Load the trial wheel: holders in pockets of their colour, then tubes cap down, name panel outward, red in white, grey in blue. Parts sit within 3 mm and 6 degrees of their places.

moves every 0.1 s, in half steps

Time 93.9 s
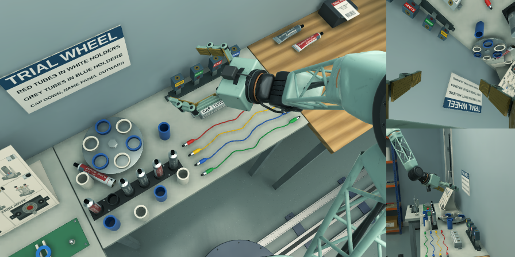C567 R502721388425549544457514411176e571579288

hold
R500496500
R500488500e500488500
R500474500e499474502
R500462500e499460502
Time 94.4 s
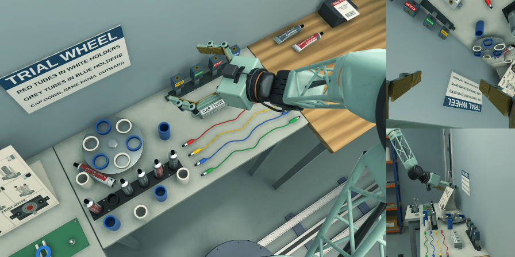C567 R502718388424549544457514411176e571577287

R500452500e500454496
R500446500e501452489
R500450500e502454492
R500454500e499456497
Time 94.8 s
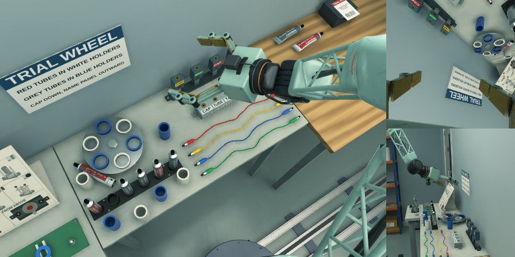C567 R502708388425549544457513411176e572568286

R499456502e499456502
R500456500e499456502
R500456500e500456500
R500456500e500456500
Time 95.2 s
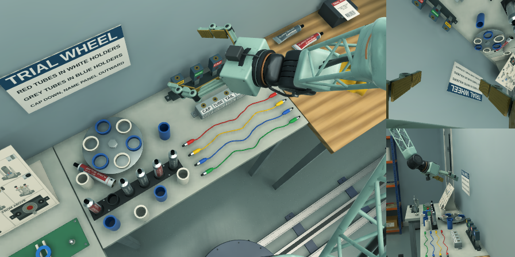C567 R502698388425549544457513411176e572559286

R500456500e499456502
R500458500e501456503
R500456500e499456502
R500456500e499456502
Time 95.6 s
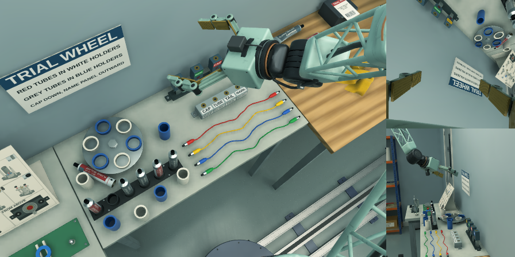C567 R502689388425549544457513411176e572549286

R500456500e499456502
R500458500e499458502
R500462500e500458504
R500470500e498462513
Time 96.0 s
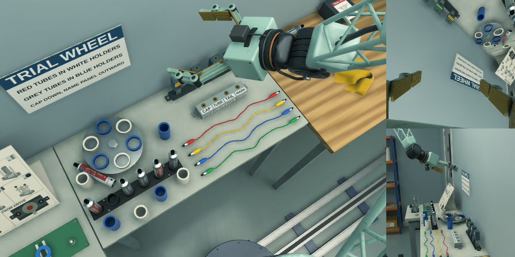C567 R502681388425549544457514411176e571541286

R499484502e498478513
hold
hold
hold
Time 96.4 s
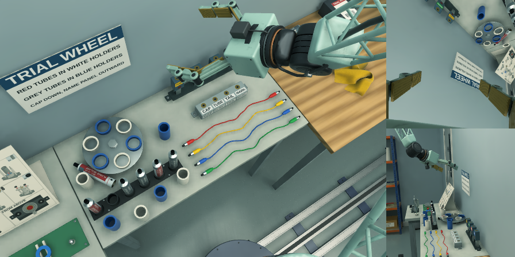C567 R502679388425549544457513411176e571538288

hold
hold
B500496500
B500489500
B500481500
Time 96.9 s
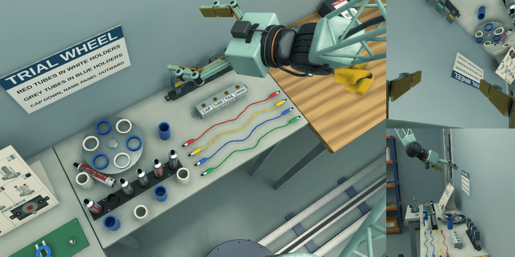C567 R503679389425549544457514411176e573538289

B500473500
R500500500 B500466500
B500459500
B500453500
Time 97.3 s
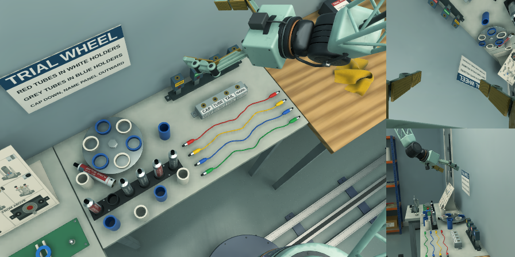C567 R515679396425549544457514411176e584538295

B500447501
B500442501
B500437500
B500434500
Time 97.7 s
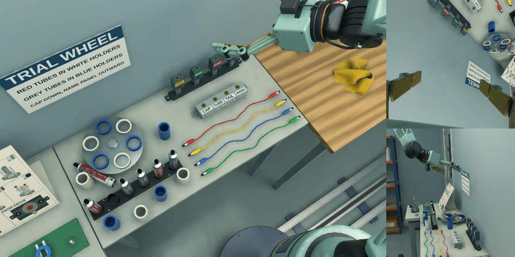C567 R534679408425549544457514411176e603538308

B500431500
B500430500
B500429500
B500428501
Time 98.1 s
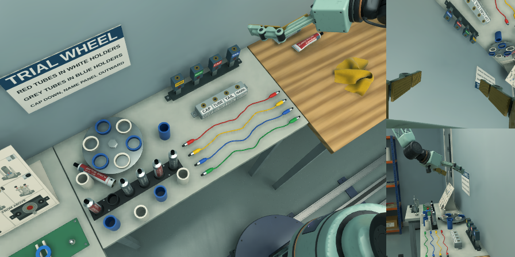C567 R558679423424549544457513411176e628538323

B500428501
B500429500
B500432500
B500435500
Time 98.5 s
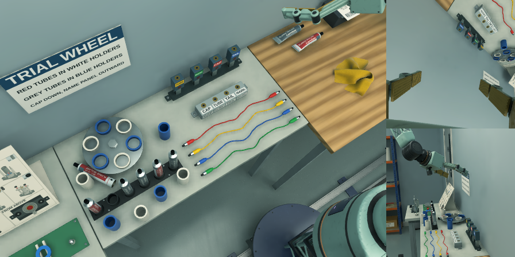C567 R583679438424549543457513411176e652538339

B500439500
B500444500
B500449501
B500455501
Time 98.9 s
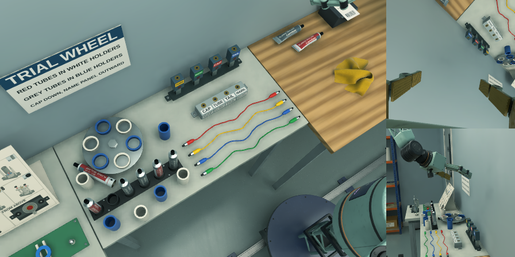C567 R603679451424549543458513410176e672538351

B500461500
B500468500
B500476500
B500483500
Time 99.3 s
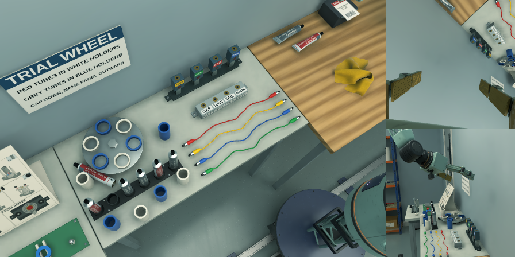C567 R614679458424549543458513410176e684538359

B500491500
hold
hold
hold
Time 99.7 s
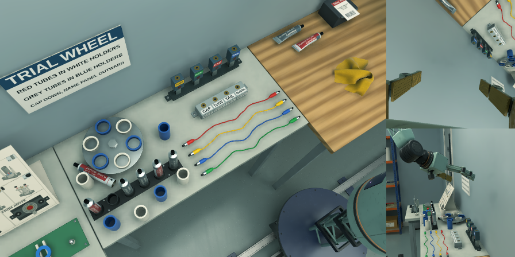C567 R616679459424549543458513410176e686538360

hold
hold
hold
R489508490501494494500
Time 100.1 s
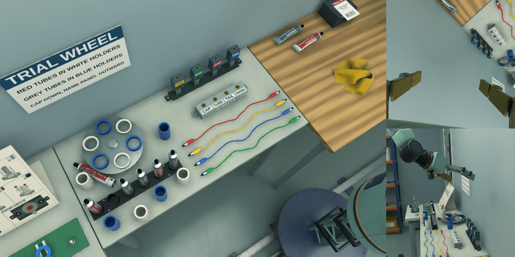C567 R616679459424549543458514410176e685538360

R473520478503486488493
R445536461507474477500
R428552446510462465480
R417558436516454457500
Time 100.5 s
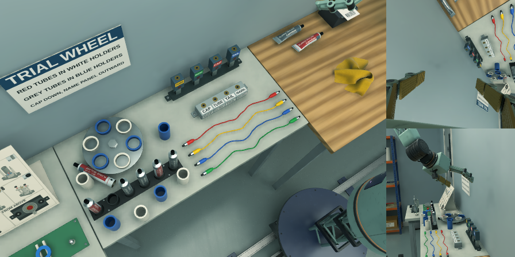C567 R604687450427561531481525405156e680538360

R418560435520450454484
R422556436523448456500
R424552440524448458500
R427550443525448461488
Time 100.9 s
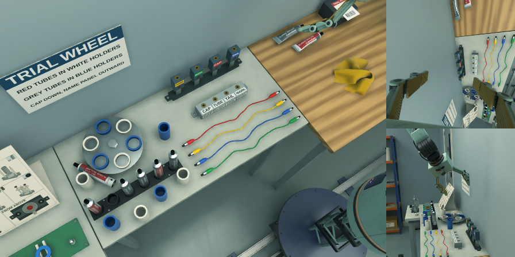C567 R588699438439577518525541412141e669539358

R429550444526450464500
R429550444527452466500
R427552443528456469489
R425552443527462471500
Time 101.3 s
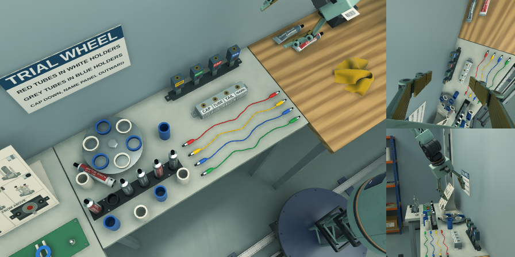C567 R573709427454587517562545436121e655540356

R425552443527466475487
R425550443525470479500
R426550441524474482500
R425550443521478483489
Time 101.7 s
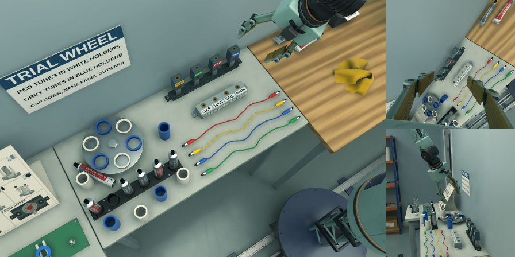C567 R557720415464590525580544459107e638544352

R427548443523480484500
R430544447522480486500
R427544448524478487489
R422548445527470486500
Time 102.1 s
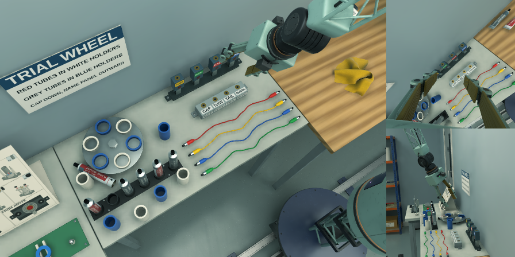C567 R543731404469589535590539479088e619551347

R414552439532464484486
R407558434540454481500
R401562429544442481493
R398566425545432484500
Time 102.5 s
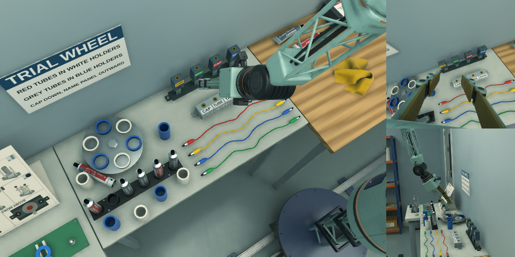C567 R524743390467582548594525522072e596562337

R398566425545428488500
R397568423543428494500
R397568423538430498500
R406562431530438501500
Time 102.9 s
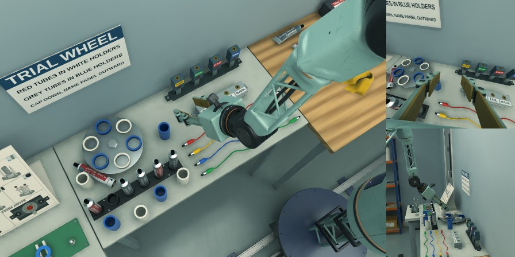C567 R503757375448570550573505568073e573580328

R420554440522448506500
R443538457514462507500
R465526472508474506500
R482512487502486505500
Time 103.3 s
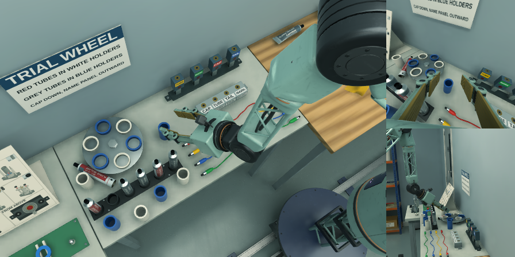C567 R492764366436563544556499583073e562593326

hold
hold
hold
hold
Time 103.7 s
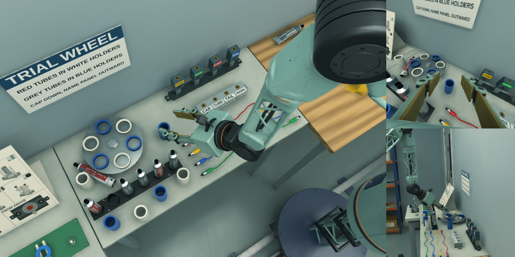C567 R492764366435563542555500584073e562594327

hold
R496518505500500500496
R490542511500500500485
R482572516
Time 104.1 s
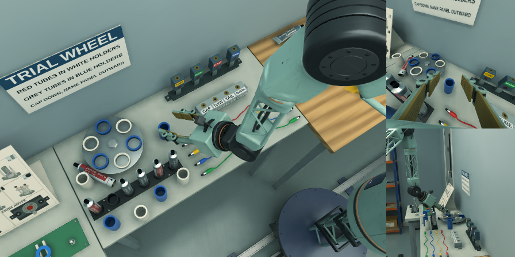C567 R491770368435563542555500584069e559597329

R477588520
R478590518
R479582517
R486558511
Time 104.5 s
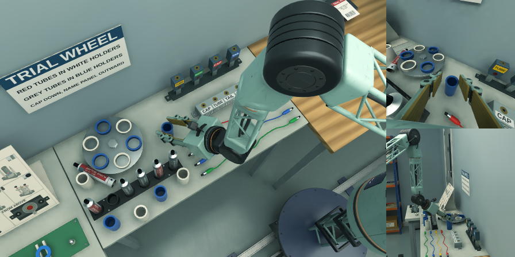C567 R486787371435563543555500584058e550615333

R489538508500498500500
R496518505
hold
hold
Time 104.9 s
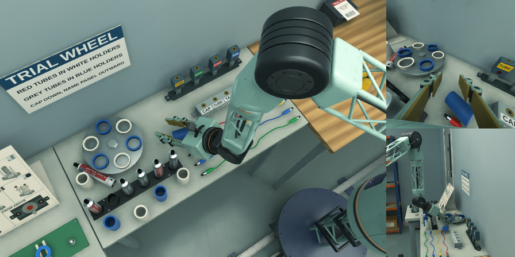C567 R486791372435563542554500584058e548620335

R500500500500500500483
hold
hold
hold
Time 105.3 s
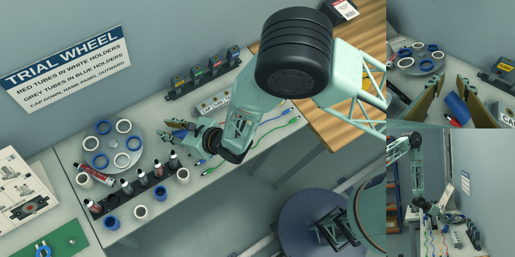C567 R486791372435563542554500584041e548620335

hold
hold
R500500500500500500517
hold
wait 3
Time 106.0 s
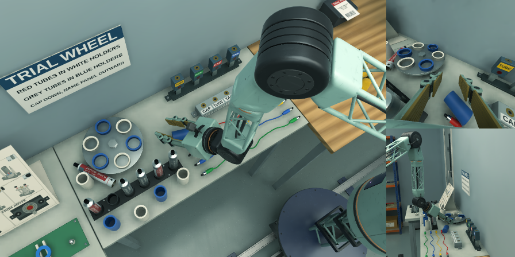C567 R486791372435563542554500584058e548620335

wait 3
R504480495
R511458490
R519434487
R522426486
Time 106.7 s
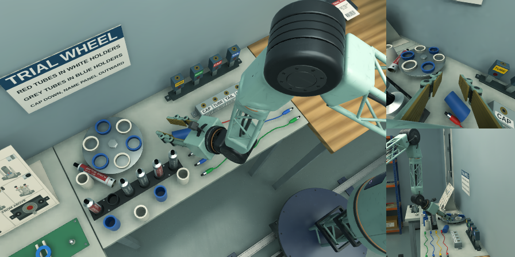C567 R488783370434563542554500584057e551613333

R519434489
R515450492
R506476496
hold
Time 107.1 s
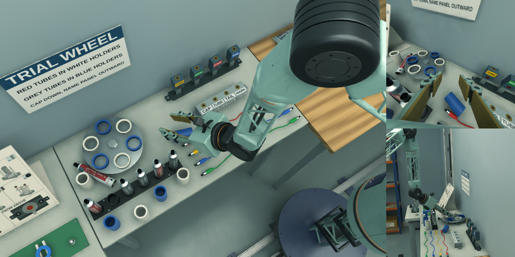C567 R491773368435563542554500584057e557602331

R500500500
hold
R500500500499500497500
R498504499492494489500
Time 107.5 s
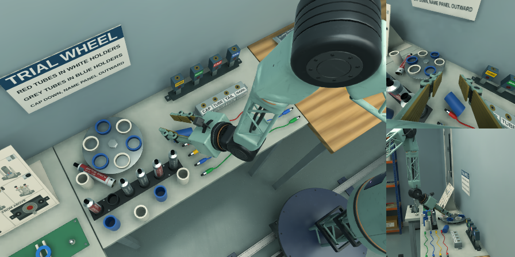C567 R491773368435563542554500584057e557602330

R496508500484488477500
R496510500480482466500
R495508497479478461500
R496510498479478459500
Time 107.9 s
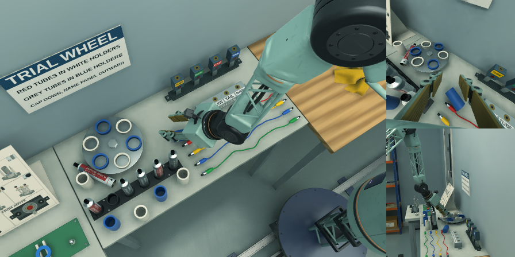C567 R490775368445579528545499589057e564594336

R497508501479478459500
R496508498478482458500
R496506498478486458500
R496506500478486458500
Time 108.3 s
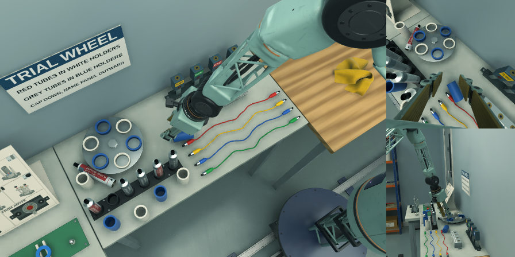C567 R489777368467594510534501594057e567592343

R493506497482480458500
R494510495486472456500
R495510497490466455500
R496510500495464454500
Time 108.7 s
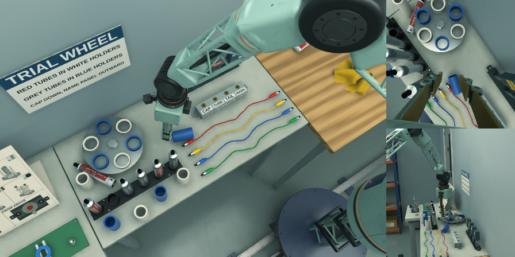C567 R488778368497600498517503599057e561602346

R496510500499462451500
R496512500502464448500
R496512500505466447500
R497512501508470451500
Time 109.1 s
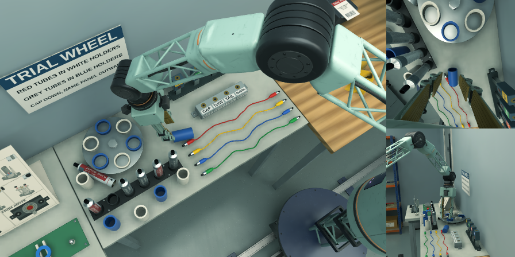C567 R488779368532595500492502600057e548624343

R496512498512474452500
R498512499512478457500
R496512498512482461500
R497510501511488472500
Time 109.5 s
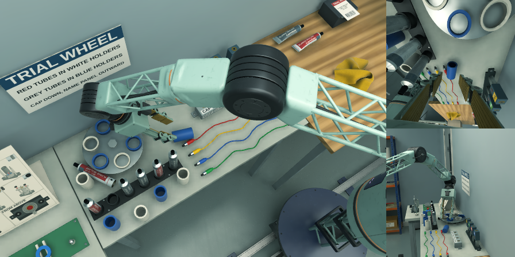C567 R487781368557581512477502597057e537650336

hold
hold
hold
hold
